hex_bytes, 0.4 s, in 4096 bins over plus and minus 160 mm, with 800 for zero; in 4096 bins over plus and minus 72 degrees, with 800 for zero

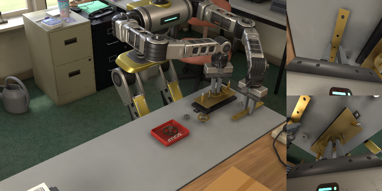R 315 784 1278, 0 100 0, -100 0 -10, 12. L 448 836 1205, 0 100 0, -62 0 79, 22. Base. Camera 1634, 0 54 84, 100 0 0

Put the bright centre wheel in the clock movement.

800801816800800800C8D800800800800800800FF8800800800
